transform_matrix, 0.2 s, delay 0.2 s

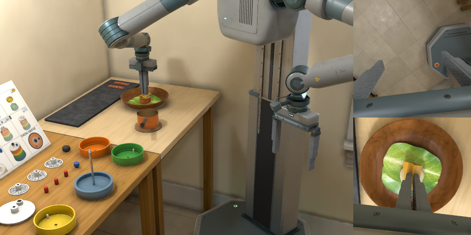R 196 -567 60, 0 0 -100, -46 89 0, 4. L 266 405 153, 0 0 -100, 0 -100 0, 128. Base. Camera 1279 1197 877, -53 -74 -42, -80 59 -3
right matrix: -0.890 -0.456 -0.004 0.196 -0.456 0.890 0.003 -0.567 0.002 0.005 -1.000 0.060; gripper: 0.004
left matrix: 1.000 0.001 0.001 0.266 0.001 -1.000 -0.001 0.405 0.001 0.001 -1.000 0.153; gripper: 0.128
base: 0.000 0.000 0.000

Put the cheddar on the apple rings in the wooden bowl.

right matrix: -0.891 -0.455 -0.004 0.196 -0.455 0.891 0.004 -0.567 0.002 0.005 -1.000 0.053; gripper: 0.006
left matrix: 1.000 0.001 0.001 0.266 0.001 -1.000 -0.001 0.405 0.001 0.001 -1.000 0.152
